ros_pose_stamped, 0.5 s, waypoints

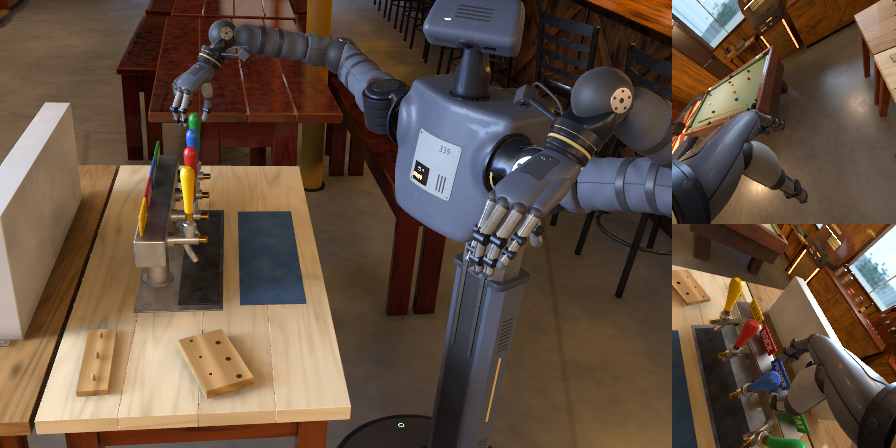R 369 -612 358, 3 -1 -100, 97 25 2, 52, tips 15 13 124, 24 81 125, 7 80 125, -10 40 66, -22 39 59. L 403 440 529, 0 0 -100, -100 0 0, 96, tips 15 12 123, 21 -106 124, 4 -106 125, -13 -107 122, -28 -104 102. Base. Camera 1055 953 969, -52 -71 -47, -82 56 6
right_pose: {position: {x: 0.3690, y: -0.6124, z: 0.3575}, orientation: {x: 0.613, y: 0.790, z: 0.004, w: 0.013}}
right_gripper: {position: 0.0522}
right_thumb: {thumb_x: 0.0148, thumb_y: 0.0132, thumb_z: 0.1239}
right_index: {index_x: 0.0242, index_y: 0.0806, index_z: 0.1254}
right_middle: {middle_x: 0.0066, middle_y: 0.0803, middle_z: 0.1254}
right_ring: {ring_x: -0.0098, ring_y: 0.0402, ring_z: 0.0661}
right_little: {little_x: -0.0216, little_y: 0.0394, little_z: 0.0594}
left_pose: {position: {x: 0.4032, y: 0.4398, z: 0.5286}, orientation: {x: -0.707, y: 0.707, z: 0.000, w: 0.000}}
left_gripper: {position: 0.0960}
left_thumb: {thumb_x: 0.0150, thumb_y: 0.0120, thumb_z: 0.1231}
left_index: {index_x: 0.0211, index_y: -0.1057, index_z: 0.1242}
left_middle: {middle_x: 0.0040, middle_y: -0.1062, middle_z: 0.1253}
left_ring: {ring_x: -0.0126, ring_y: -0.1069, ring_z: 0.1215}
left_little: {little_x: -0.0281, little_y: -0.1044, little_z: 0.1022}
base: {forward: 0.0000, left: 0.0000, turn_left: 0.000}

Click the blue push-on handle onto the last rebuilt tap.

right_pose: {position: {x: 0.2926, y: -0.5737, z: 0.3881}, orientation: {x: 0.614, y: 0.790, z: 0.004, w: 0.013}}
right_gripper: {position: 0.0524}
right_thumb: {thumb_x: 0.0148, thumb_y: 0.0133, thumb_z: 0.1239}
right_index: {index_x: 0.0242, index_y: 0.0807, index_z: 0.1253}
right_middle: {middle_x: 0.0067, middle_y: 0.0802, middle_z: 0.1254}
right_ring: {ring_x: -0.0098, ring_y: 0.0402, ring_z: 0.0662}
right_little: {little_x: -0.0208, little_y: 0.0390, little_z: 0.0593}
left_pose: {position: {x: 0.4025, y: 0.4403, z: 0.5286}, orientation: {x: -0.707, y: 0.707, z: 0.000, w: 0.000}}
